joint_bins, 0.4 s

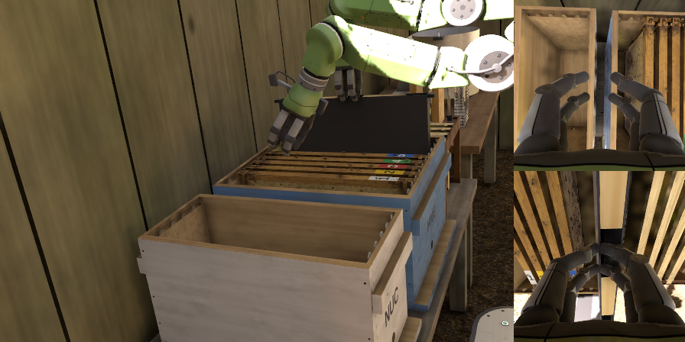R joints -7 3 75 24 46 -129 143, 565 -137 935, 0 0 -100, 1 -100 0, 0, tips 18 -6 146, 18 7 146, -18 7 146, -18 -6 146. L joints 14 -23 70 64 37 -98 107, 576 291 936, 50 0 -87, 0 -100 0, 30, tips 18 23 147, 18 -23 146, -18 -23 147, -18 23 146. Torso joints 737. Base. Camera 73 1298 1276, 47 -82 -33, -88 -46 -13

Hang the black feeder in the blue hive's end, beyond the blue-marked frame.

130 132 84 135 99 179 97 0 128 128 128 128 128 128 128 128 128 128 127 129 128 128 128 128 128 128 128 60 128 128 128 128 128 128 128 128 128 128 128 128 128 128 128 128
